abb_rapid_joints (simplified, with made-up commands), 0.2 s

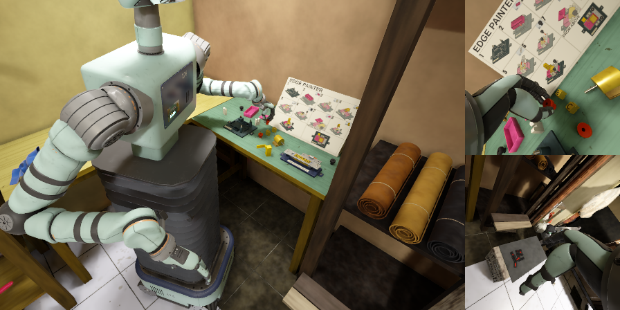R joints -36 31 2 141 39 -69 34, 240 -321 66, 0 0 -100, 100 0 0, 81, tips 13 -10 103, 18 89 104, 3 90 105. L joints -22 38 12 128 38 -97 92, 284 474 76, 0 0 -100, -59 -80 0, 15, tips 13 -27 104, 20 -54 105, 5 -54 105. Torso joints 256. Base. Camera 439 -581 725, -23 73 -64, 95 30 0
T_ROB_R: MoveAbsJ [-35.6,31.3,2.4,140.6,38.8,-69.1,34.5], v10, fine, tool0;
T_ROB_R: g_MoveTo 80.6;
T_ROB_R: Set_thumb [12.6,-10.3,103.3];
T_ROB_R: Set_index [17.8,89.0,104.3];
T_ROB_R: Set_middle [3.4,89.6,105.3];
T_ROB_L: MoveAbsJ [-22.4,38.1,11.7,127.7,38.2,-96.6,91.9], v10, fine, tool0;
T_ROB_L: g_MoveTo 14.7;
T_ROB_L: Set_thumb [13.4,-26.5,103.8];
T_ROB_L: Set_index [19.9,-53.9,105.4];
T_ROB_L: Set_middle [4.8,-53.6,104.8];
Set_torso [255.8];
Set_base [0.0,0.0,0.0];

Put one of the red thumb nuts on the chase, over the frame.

T_ROB_L: MoveAbsJ [-13.9,34.2,7.1,129.5,39.2,-109.5,97.0], v300, fine, tool0;
T_ROB_L: g_MoveTo 0.0;
T_ROB_L: Set_thumb [14.4,-40.5,98.8];
T_ROB_L: Set_index [18.6,-46.7,103.2];
T_ROB_L: Set_middle [4.7,-47.6,102.7];
